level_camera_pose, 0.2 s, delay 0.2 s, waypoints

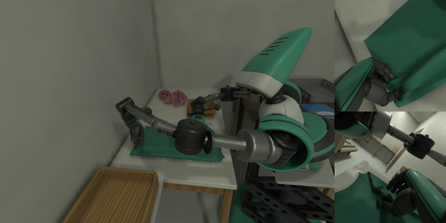R 118 519 617, -7 86 -50, -14 -51 -85, 30, tips 15 24 124, 21 69 125, 4 69 126, -12 69 122, -28 71 109. L -191 525 648, -7 90 -42, -17 -43 -89, 30, tips 15 -24 124, 21 -69 125, 4 -69 125, -12 -70 121, -28 -71 110. Base. Camera 553, -4 48 88, 100 9 0
R530630404493586450486449415030t500500500i500500500m500500500r500500500l500500500 L452631412493590458483457411030t500500500i500500500m500500500r500500500l500500500 B500500500

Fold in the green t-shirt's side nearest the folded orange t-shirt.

R530628407493587451486450414033t500498500i500502500r500502500l500502500 L452629413492590458483457411033t500502500i500498500m500498500r500498500l501498500
